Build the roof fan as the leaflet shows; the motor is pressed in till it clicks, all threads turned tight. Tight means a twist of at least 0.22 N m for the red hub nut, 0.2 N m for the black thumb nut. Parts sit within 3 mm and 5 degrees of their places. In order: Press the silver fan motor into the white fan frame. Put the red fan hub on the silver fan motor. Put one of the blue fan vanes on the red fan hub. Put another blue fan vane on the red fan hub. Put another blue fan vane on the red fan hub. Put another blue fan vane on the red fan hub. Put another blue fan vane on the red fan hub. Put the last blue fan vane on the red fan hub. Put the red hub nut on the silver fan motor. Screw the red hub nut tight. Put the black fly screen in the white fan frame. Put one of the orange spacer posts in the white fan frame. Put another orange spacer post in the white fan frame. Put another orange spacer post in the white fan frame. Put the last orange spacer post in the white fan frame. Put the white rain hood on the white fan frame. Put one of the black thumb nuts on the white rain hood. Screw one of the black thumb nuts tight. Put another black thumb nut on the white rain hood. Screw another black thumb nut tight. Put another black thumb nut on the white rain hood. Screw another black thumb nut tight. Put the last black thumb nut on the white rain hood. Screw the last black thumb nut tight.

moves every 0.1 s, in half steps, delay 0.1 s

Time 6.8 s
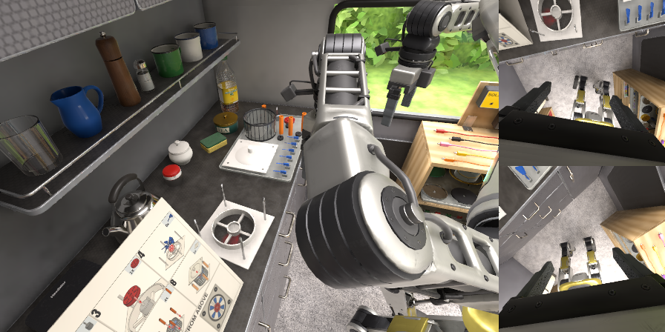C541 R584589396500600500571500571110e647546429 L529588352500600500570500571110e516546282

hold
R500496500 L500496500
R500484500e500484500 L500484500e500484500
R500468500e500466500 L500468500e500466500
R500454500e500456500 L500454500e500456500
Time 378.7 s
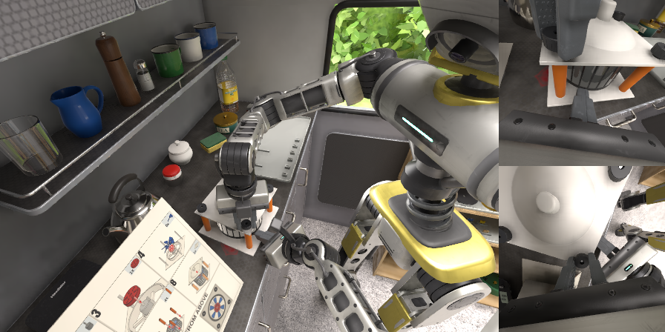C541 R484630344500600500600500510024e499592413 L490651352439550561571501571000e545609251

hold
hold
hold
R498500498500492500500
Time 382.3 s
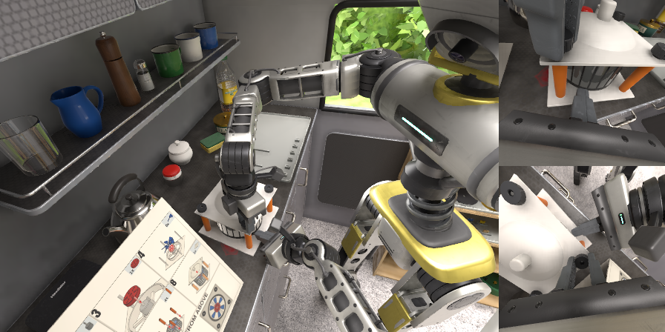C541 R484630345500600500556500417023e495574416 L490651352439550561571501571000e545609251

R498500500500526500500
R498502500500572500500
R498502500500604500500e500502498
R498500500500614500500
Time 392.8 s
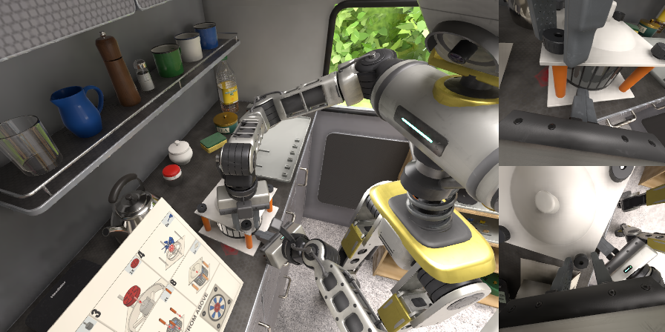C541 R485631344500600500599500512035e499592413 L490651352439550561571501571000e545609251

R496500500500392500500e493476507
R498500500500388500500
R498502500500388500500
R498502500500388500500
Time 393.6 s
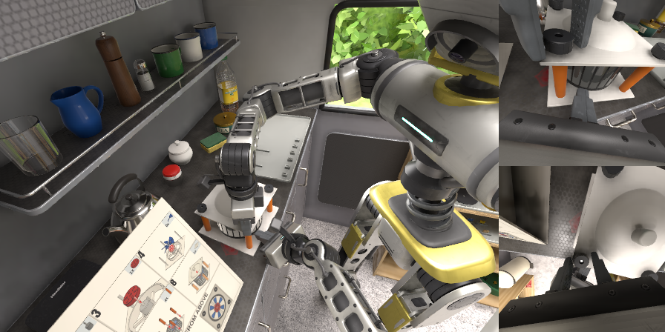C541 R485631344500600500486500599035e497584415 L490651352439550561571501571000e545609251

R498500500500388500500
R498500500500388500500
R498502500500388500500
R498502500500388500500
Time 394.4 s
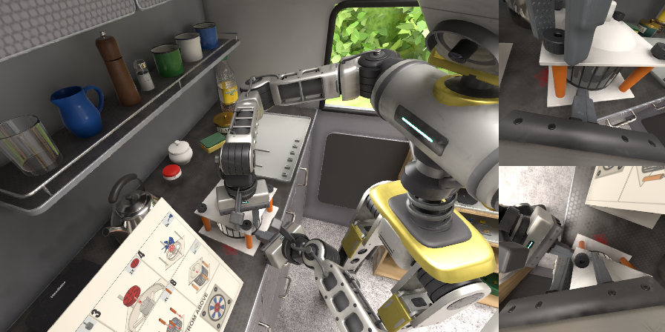C541 R484631345500600500403500474035e495578416 L490651352439550561571501571000e545609251

R498500500500386500500
R498500500500388500500e496482498
R498500500500388500500
R498500500500388500500
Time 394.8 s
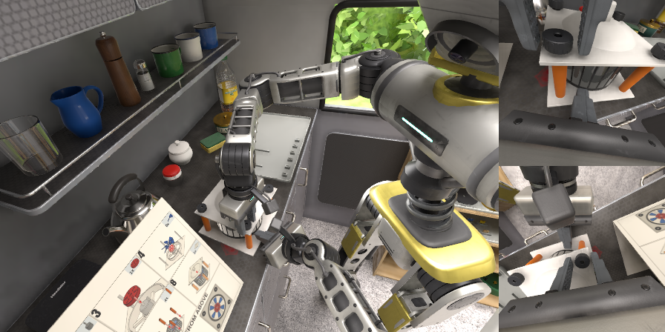C541 R484631344500600500456500410035e495576416 L490651352439550561571501571000e545609251

R498502500500388498500
R500502500500388498500
R500502500500388500500
R498500500500394500500
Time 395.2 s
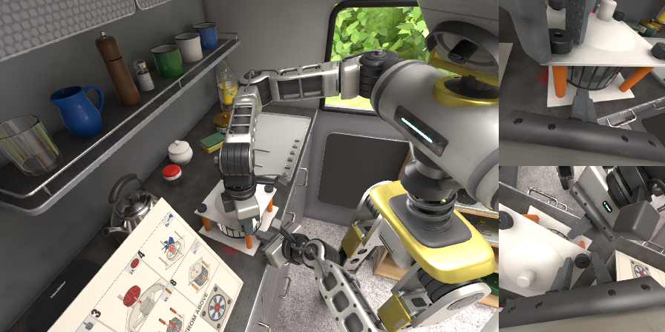C541 R485631344500600500537500407035e495574416 L490651352439550561571501571000e545609251

R498500500500434500500
R498502500500476500500
R498502500
hold
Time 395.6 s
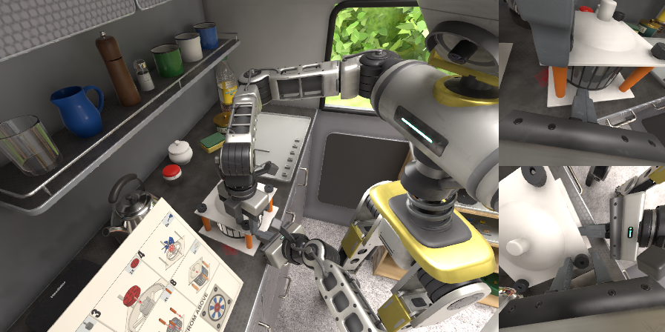C541 R485631345500600500578500437035e495573416 L490651352439550561571501571000e545609251

R498500500500502500465
hold
hold
hold
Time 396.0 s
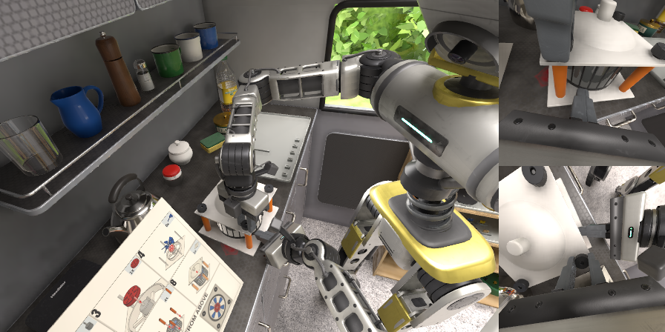C541 R484631345500600500578500437023e495573416 L490651352439550561571501571000e545609251

R498502500500508500500e500496502
R498502500500546500500e500498500
R498502500500588500500
R498502500500608500500
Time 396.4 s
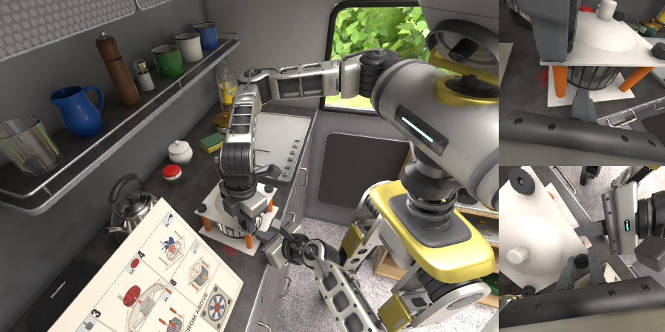C541 R485631345500600500560500420023e495573416 L490651352439550561571501571000e545609251

R498502500500612500500
R498502500500614500500e500502498
R498502500500614500500
R498502500500612500500
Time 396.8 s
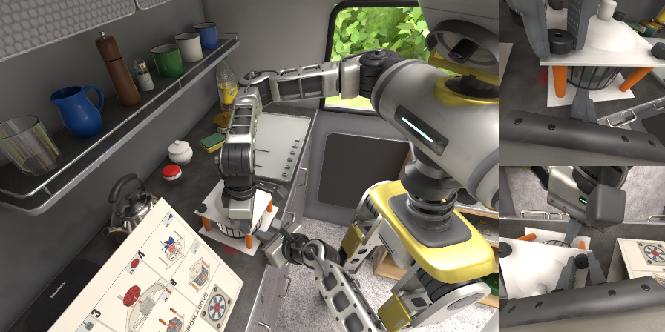C541 R485631344500600500481500402023e495575416 L490651352439550561571501571000e545609251

R498502502500612500500
R498502502500612500500
R498502502500612500500
R498502502500614500500
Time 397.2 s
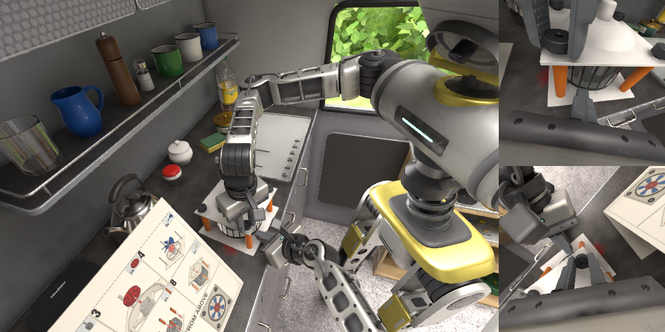C541 R484631344500600500414500449023e495577416 L490651352439550561571501571000e545609251

R498502502500614500500e502508500
R498502502500612500500
R500502502500612500500
R500502502500614500500
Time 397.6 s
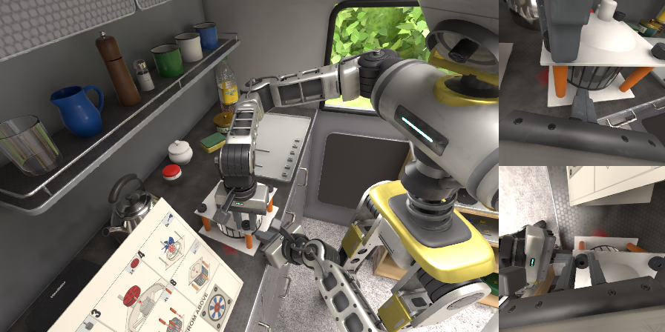C541 R484631344500600500405500531023e496579415 L490651352439550561571501571000e545609251

R500502502500614500500
R500502502500612500500e502508502
R500502502500612500500
R502502502500612500500
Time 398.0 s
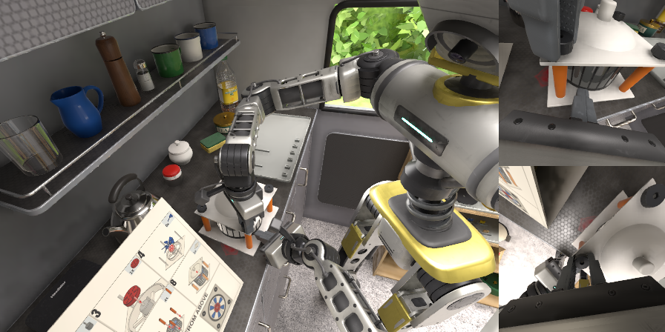C541 R484631344500600500460500592023e496582415 L490651352439550561571501571000e545609251

R502502502500612500500
R502502502500612500500
R502502500500612500500
R502502500500612500500e504514498
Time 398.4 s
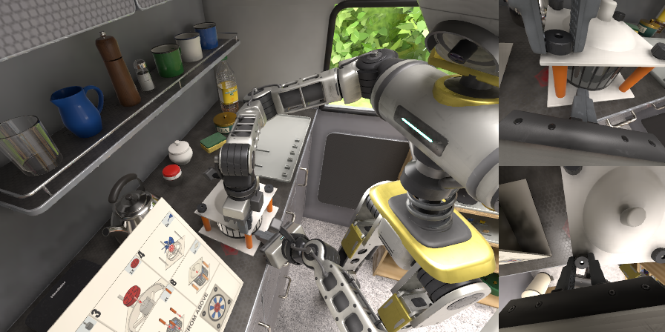C541 R484631344500600500542500591023e497586415 L490651352439550561571501571000e545609251

R502502500500612500500
R500502500500612500500
R500502500498606500500
R500502500498566500500
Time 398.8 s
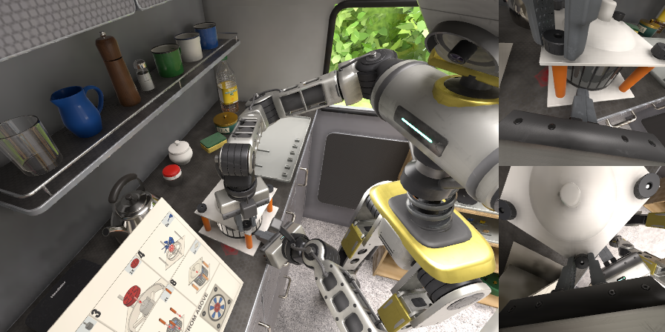C541 R484631345500600500596500529023e499590414 L490651352439550561571501571000e545609251

R500502500500524500500
hold
hold
R500500500500498500512
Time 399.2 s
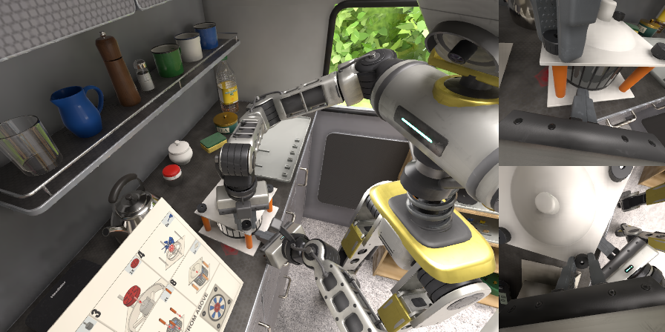C541 R484631345500600500600500510023e499592413 L490651352439550561571501571000e545609251

hold
hold
R498502498
R498502498498492500500
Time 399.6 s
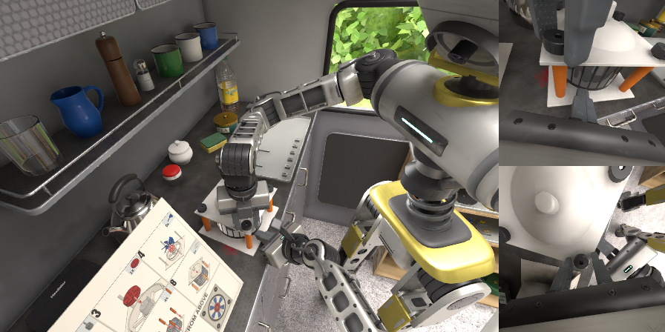C541 R485631345500600501599500510035e499592413 L490651352439550561571501571000e545609251

R498502500500452500500
R498502502500410500500e493476507
R498500500500392498500
R498500500500388498500
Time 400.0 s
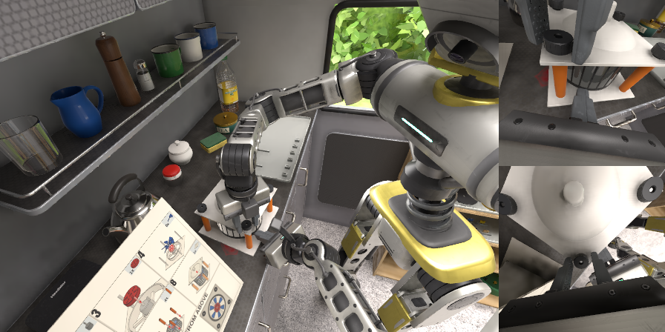C541 R485631345500600500585500553035e499589414 L490651352439550561571501571000e545609251

R498502500500386500500
R498502500500386500500
R498500500500386500500
R498500500500386500500
